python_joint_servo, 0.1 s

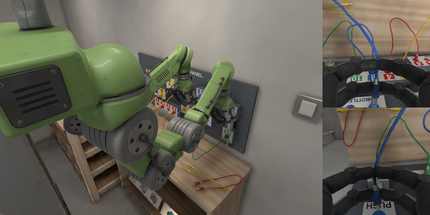R joints -11 21 50 48 117 149 43, 618 -100 274, 12 -2 -99, 6 100 -1, 0, tips 19 -9 130, 18 5 129, -18 11 131, -18 -12 132. L joints -18 5 83 35 107 152 40, 563 79 327, 17 10 -98, 0 99 10, 0, tips 19 7 130, 18 -4 130, -18 -11 130, -18 11 130. Torso joints 773. Base. Camera -51 -495 805, 54 67 -51, 76 -65 -6
right.servo_j([-0.198, 0.375, 0.880, 0.835, 2.036, 2.598, 0.749])
right.gripper.move(0.000)
right.move_thumb(0.019, -0.009, 0.130)
right.move_index(0.018, 0.005, 0.129)
right.move_middle(-0.018, 0.011, 0.131)
right.move_ring(-0.018, -0.012, 0.132)
left.servo_j([-0.319, 0.081, 1.448, 0.610, 1.860, 2.657, 0.692])
left.gripper.move(0.000)
left.move_thumb(0.019, 0.007, 0.130)
left.move_index(0.018, -0.004, 0.130)
left.move_middle(-0.018, -0.011, 0.130)
left.move_ring(-0.018, 0.011, 0.130)
torso.move(0.773)
base.move(0.000, 0.000, 0.000)

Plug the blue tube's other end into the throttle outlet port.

right.servo_j([-0.192, 0.447, 0.812, 0.816, 2.068, 2.561, 0.776])
right.move_thumb(0.019, -0.001, 0.124)
right.move_index(0.018, -0.006, 0.121)
right.move_middle(-0.018, -0.008, 0.121)
right.move_ring(-0.018, 0.008, 0.120)
left.servo_j([-0.319, 0.082, 1.447, 0.609, 1.861, 2.657, 0.692])
left.move_thumb(0.019, -0.003, 0.124)
left.move_index(0.018, 0.010, 0.120)
left.move_middle(-0.018, 0.003, 0.121)
left.move_ring(-0.018, -0.003, 0.122)
